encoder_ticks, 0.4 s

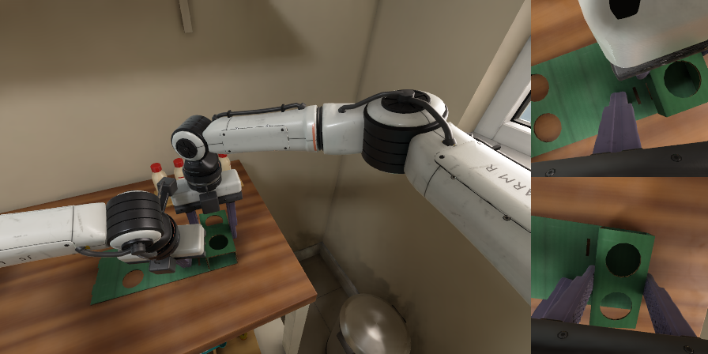R joints 93 9 -104 70 98 -80 60, 523 -28 895, 0 -1 -100, 0 -100 1, 64. L joints 89 25 -103 107 -116 71 -103, 491 49 878, 36 -7 -93, -20 -98 0, 0. Torso joints 369. Base. Camera 150 -27 1351, 75 -24 -62, -31 -95 0
3112,2147,867,2840,3159,1143,2726,64,3062,2333,875,3261,725,2857,872,0,369,0,0,2048

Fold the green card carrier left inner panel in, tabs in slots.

3096,2143,863,2831,3151,1157,2723,63,3052,2330,868,3250,723,2848,866,0,369,0,0,2048
